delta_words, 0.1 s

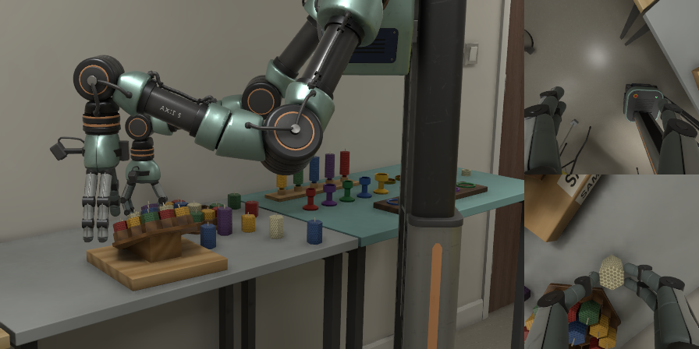R -302 550 1978, 0 100 0, -99 0 16, 33, tips 0 -26 145, 12 25 146, -12 25 146. L -256 360 1261, 0 100 0, 3 0 100, 126, tips 0 75 145, 12 -74 147, -12 -74 147. Base. Camera 608, 0 22 98, 100 -1 0

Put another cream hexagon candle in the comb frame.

R away 1 tipaway 0 close 17t500508498i500494499m500494498 L right 0 tipaway 0 B500500500
